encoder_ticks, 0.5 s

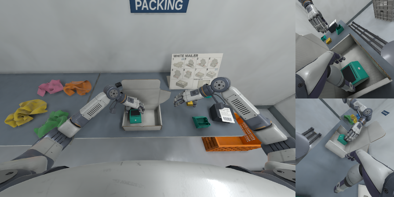R joints 24 52 -25 109 86 -78 -56, 463 -235 965, 10 0 -100, 7 100 1, 96, tips 15 -12 123, 21 106 124, 4 107 125, -12 107 122, -28 105 102. L joints 30 33 -43 102 71 -75 -46, 457 88 891, 0 0 -100, -2 100 0, 92, tips 15 7 124, 21 -99 126, 4 -101 125, -13 -101 122, -28 -100 104. Torso joints 782. Base. Head 0 53. Camera 124 0 1485, 60 0 -80, 0 -100 0
2323,2641,1759,3286,3025,1165,1407,96,15,-12,123,21,106,124,4,107,125,-12,107,122,-28,105,102,2393,2425,1556,3211,2853,1194,1521,92,15,7,124,21,-99,126,4,-101,125,-13,-101,122,-28,-100,104,782,0,0,2048,2046,2651

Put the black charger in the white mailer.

2323,2641,1759,3286,3025,1165,1407,96,15,-12,123,21,106,124,4,107,125,-12,107,122,-28,105,102,2425,2432,1569,3246,2874,1154,1563,91,15,8,124,22,-101,125,4,-101,125,-13,-101,122,-27,-101,104,782,0,0,2048,2045,2651
